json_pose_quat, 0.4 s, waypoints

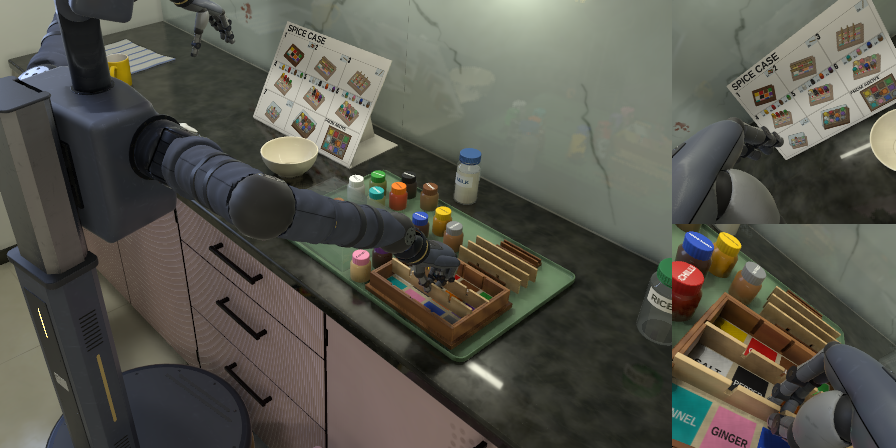R 343 -598 55, 7 -1 -100, 96 -25 7, 0, tips 15 39 124, 24 53 125, 6 55 125, -10 42 56, -22 42 51. L 479 149 334, 0 0 -100, -100 0 0, 96, tips 15 12 123, 21 -106 124, 4 -106 125, -13 -107 122, -28 -104 102. Base. Camera -621 -1148 960, 63 52 -57, 64 -77 0
{"right": {"position": [0.343, -0.598, 0.055], "rotation": [0.027, 0.791, 0.610, 0.026], "gripper": 0.000, "thumb": [0.015, 0.039, 0.124], "index": [0.024, 0.053, 0.125], "middle": [0.006, 0.055, 0.125], "ring": [-0.010, 0.042, 0.056], "little": [-0.022, 0.042, 0.051]}, "left": {"position": [0.479, 0.149, 0.334], "rotation": [0.000, 0.707, -0.707, 0.000], "gripper": 0.096, "thumb": [0.015, 0.012, 0.123], "index": [0.021, -0.106, 0.124], "middle": [0.004, -0.106, 0.125], "ring": [-0.013, -0.107, 0.122], "little": [-0.028, -0.104, 0.102]}, "base": [0.000, 0.000, 0.000]}

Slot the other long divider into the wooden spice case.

{"right": {"position": [0.343, -0.598, 0.046], "rotation": [0.027, 0.791, 0.610, 0.025], "thumb": [0.017, 0.053, 0.120], "index": [0.021, 0.045, 0.122], "middle": [0.006, 0.047, 0.121], "ring": [-0.010, 0.043, 0.056]}}
